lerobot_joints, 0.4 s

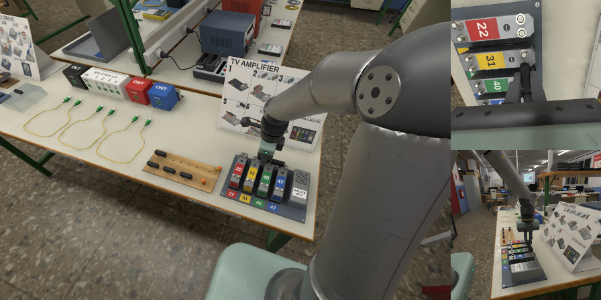R joints -20 20 5 121 -3 39 117, 423 173 91, 0 0 -100, 100 0 0, 13. Torso joints 534. Camera 2 174 677, 56 19 -81, 33 -94 0
{"j1.pos": -20.0, "j2.pos": 19.6, "j3.pos": 5.0, "j4.pos": 121.4, "j5.pos": -2.5, "j6.pos": 38.8, "j7.pos": 116.9, "grip.pos": 12, "t1.pos": 534.3}

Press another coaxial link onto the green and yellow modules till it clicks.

{"j1.pos": -20.3, "j2.pos": 21.2, "j3.pos": 4.7, "j4.pos": 121.9, "j5.pos": -2.8, "j6.pos": 36.6, "j7.pos": 117.3, "grip.pos": 0, "t1.pos": 533.5}
